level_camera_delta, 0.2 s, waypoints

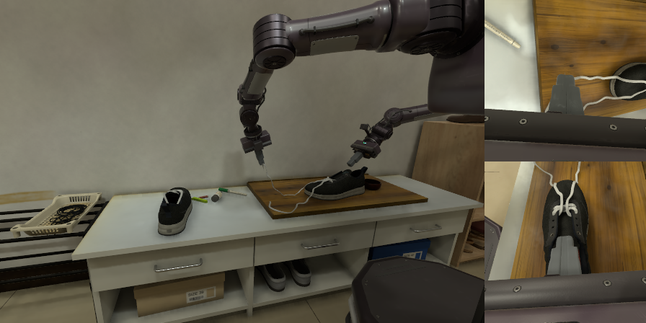R 482 252 975, -71 64 -28, -36 0 93, 0. L 83 237 919, 28 91 31, 93 -33 13, 0. Base. Camera 808, 1 25 97, 100 -2 0

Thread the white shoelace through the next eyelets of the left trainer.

R500500500 L478510497509503508500 B500500500
